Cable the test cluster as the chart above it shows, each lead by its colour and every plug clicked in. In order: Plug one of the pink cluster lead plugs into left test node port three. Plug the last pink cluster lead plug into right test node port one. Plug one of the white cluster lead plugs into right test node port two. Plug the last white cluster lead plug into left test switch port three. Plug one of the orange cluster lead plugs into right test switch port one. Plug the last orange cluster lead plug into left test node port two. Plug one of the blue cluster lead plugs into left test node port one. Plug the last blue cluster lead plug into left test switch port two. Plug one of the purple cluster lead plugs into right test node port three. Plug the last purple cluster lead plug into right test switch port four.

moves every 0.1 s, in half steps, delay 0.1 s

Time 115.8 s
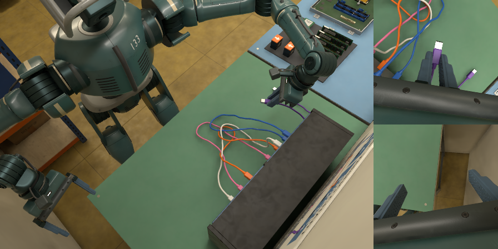C561 R411697296546585476453500412110e318674332 L548705379457590509519500598013e551660446

L464498466500460500500
L464498466500460500500
L464498466500460500500
L464498466498460500500
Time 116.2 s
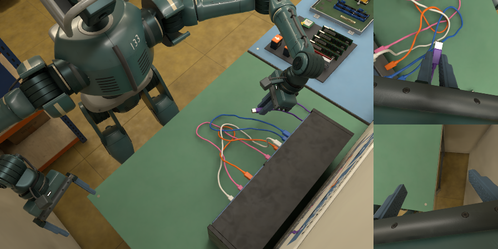C561 R411697296546585476453500412110e318674332 L540705372457590496490500600013e551659448

L466498466498462500500
L466498466500462502500
L466498466500460502500
L466498466500460500500
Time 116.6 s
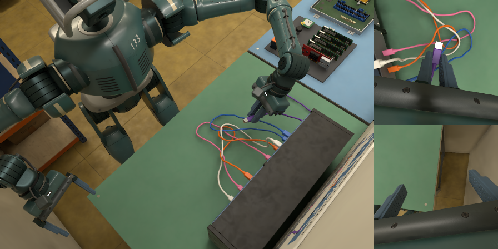C561 R411697296546585476453500412110e318674332 L532704363461590482459500591013e551659448

L466498466500460500500
L466500466500462500500
L466500468500462500500
L466500468500460500500
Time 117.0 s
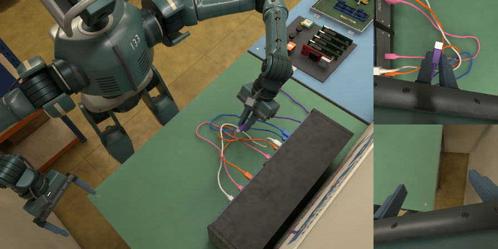C561 R411697296546585476453500412110e318673332 L525704357467590473437501578013e551658447

L466498468500460500500
L468498468500460500500
L468498468500460500500
L468500470500460502500e494476467
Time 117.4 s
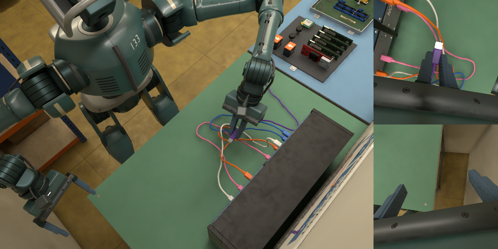C561 R411697296546585476453500412110e318673332 L517704349478590463416501554013e550655441

L468500470500460502500e494476465
L468498470500460500500
L466498470500460500500
L466498470500460500500
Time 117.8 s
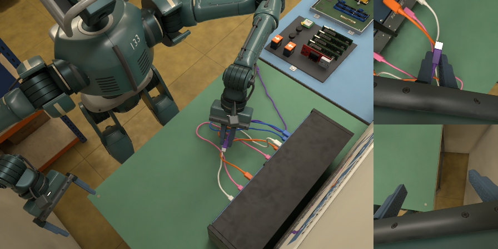C561 R411697296546585476453500412110e318673332 L510703343489590458404501527013e548650432

L468500470500460500500
L468500470500462500500
L468500470500460500500
L468498472500460502500e470474441
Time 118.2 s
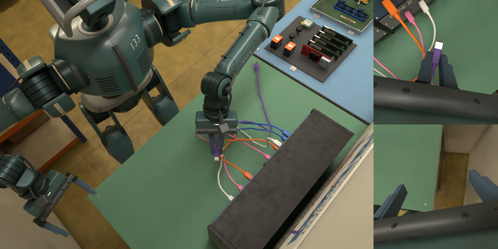C561 R411697296546585476453500412110e318673332 L503703336502590457400501499013e544646420

L468498472500460502500
L468498472500460500500
L468500472502460500500
L468498472500460500500
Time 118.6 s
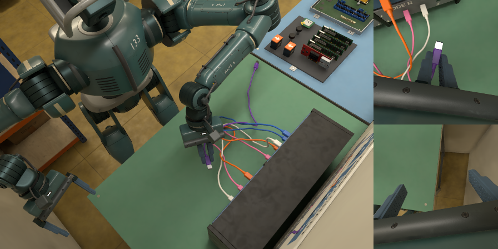C561 R411697296546585476453500412110e318674332 L496703330514590459405501469013e536642406

L468498472500460500500
L468500472500462500500
L472508469500462500500
L491532463500468500500e460510453
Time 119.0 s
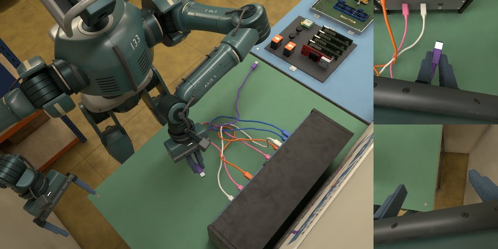C561 R411697296546585476453500412110e318674332 L489703324525590465417501444013e526640394

L513558458500476500500e473526461
L529572458498486500500
L537574459498492500500
L539570461500494500500
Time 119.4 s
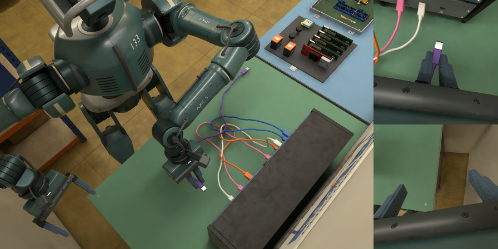C561 R411697296546585476453500412110e318673332 L492715315530590470428501431013e523648387

L538560463500496500500
L532538468
L527516474
L514502486498500500500
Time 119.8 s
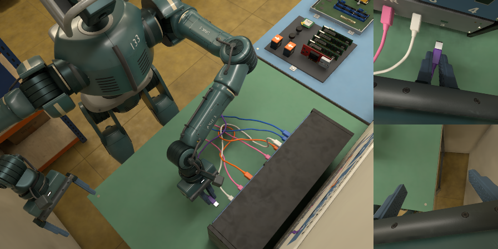C561 R411697296546585476453500412110e318673332 L499726308531591471429501429013e522655385

L505500495
hold
L500500500
hold
hold
L498500500
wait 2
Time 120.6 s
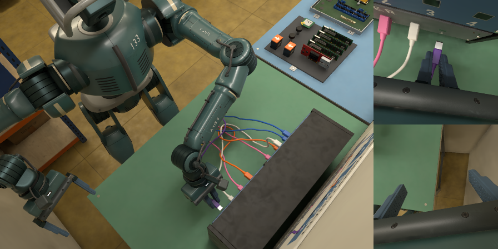C561 R411697296546585476453500412110e318673332 L501726306531590470429501429013e522656385

hold
L505496493
L510492487498500498500e494490497
L510494487e496494499
L509498489e498502498
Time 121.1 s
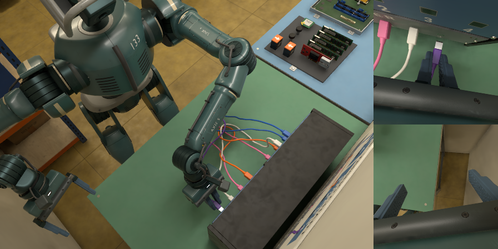C561 R411697296546585476453500412110e318674332 L502725305531590469429500429013e521655384

L507500491e498502498
L507500493
L507500493
L507500493
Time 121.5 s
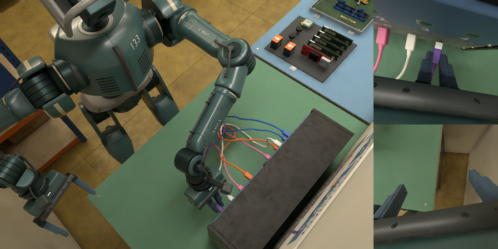C561 R411697296546585476453500412110e318674332 L504725303531590469429500429013e521655384

L505500493
L505498493
L505498493
hold
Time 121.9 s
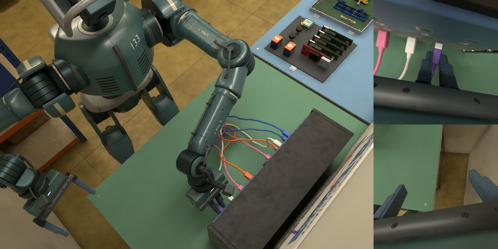C561 R411697296546585476453500412110e318674332 L505725302531590470429501429013e520656384

hold
L509498489
L514498484496500499500
L518498482496500497500
L519500477
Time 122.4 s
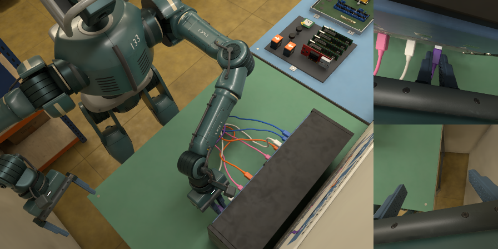C561 R411697296546585476453500412110e318674332 L505725302531590470430501429013e520656383

L521500477494500497500
L520500479493500495500
L520500479491500493500
L520500479489500491500
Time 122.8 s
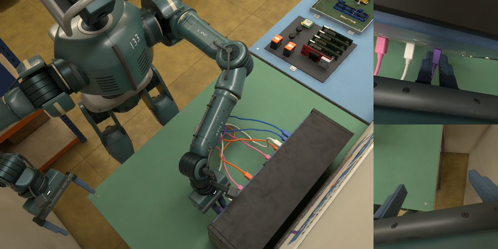C561 R411697297547585476453500412110e318674332 L506726301531590470430501429013e520657383

L520500479489500491500
hold
hold
L512500486494502497500
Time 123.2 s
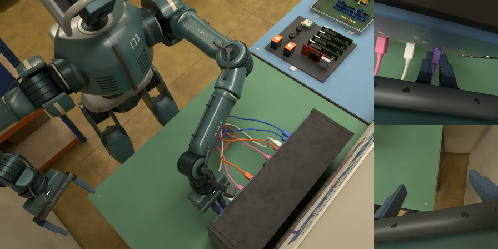C561 R411697296547585476453500412110e318674332 L506726301533589468430501429013e520657383

L505498493496500499500
L500498498498500500500
L496498500500500502500
L496498502
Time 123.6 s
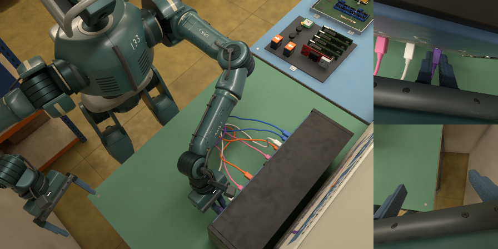C561 R411697296546585476453500412110e318674332 L506726301533589468430500429013e520656383

hold
hold
L496498502500500500521
hold
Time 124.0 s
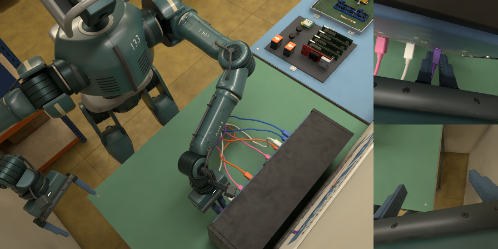C561 R411697296546585476453500412110e318674332 L506726301532589468430500429013e521656384

hold
hold
L500498502
L491482509
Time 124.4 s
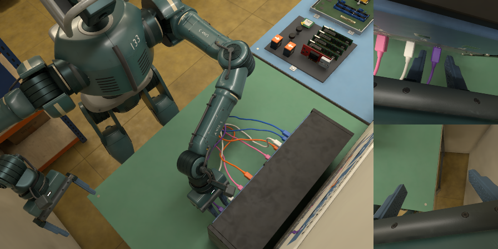C561 R411697296546585476453500412110e318674332 L506725301532589468430500429034e521656384

L480464519e505470511
L468444532e503456512
L457432542e504450518
L450432551e504450520
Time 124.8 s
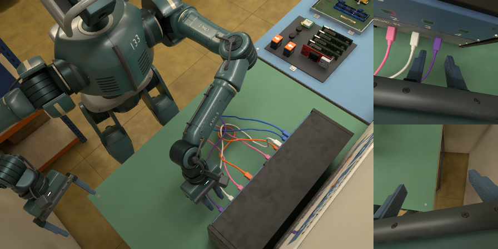C561 R411697296546585476453500412110e318673332 L501716306532589468430500429034e521651385

L448438553e500452518
L450446551
L455456544
L468466532
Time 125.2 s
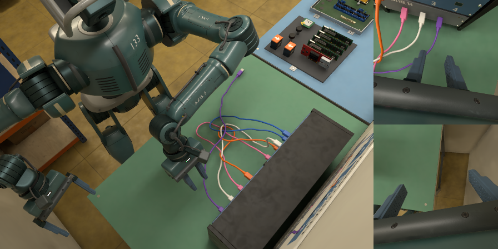C561 R411697296546585476453500412110e318674332 L490703317532589468430500429034e522641389

L478478521
L489490509
hold
L500500500
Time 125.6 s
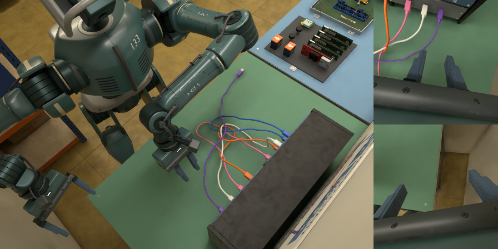C561 R411697296546585476453500412110e318674332 L486699321532589468430500429034e521637390

hold
B498500500
B490498500
B476496499
B462494499
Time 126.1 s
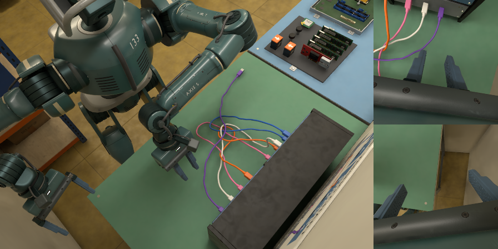C561 R408697299546585476453500412110e315673335 L483700323532589468430500429034e518637393

B457494499
B464494499
B480497499
hold
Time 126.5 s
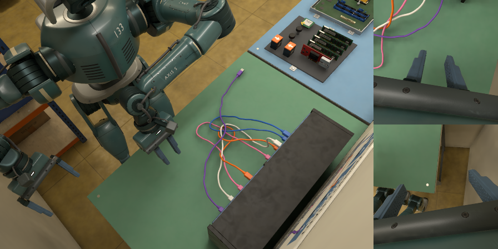C561 R397697310546585475453500412110e305674345 L472699334532589468429500429034e508637402

hold
hold
hold
hold
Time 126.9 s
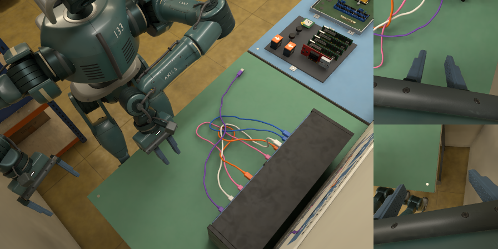C561 R397697309546585476453500412110e304674346 L472699334532589468429500429034e508637403

hold
L512504519500490500500
L525508539500480498500
L535514558498472498500
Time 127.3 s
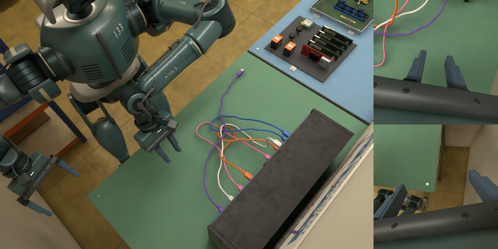C561 R397697309546585476453500412110e304674346 L475700338535589470434500424034e509637405

L543518569498466498500
L548518577498462496500e529494535
L548518579500460496500e524492533
L546518579500460496500
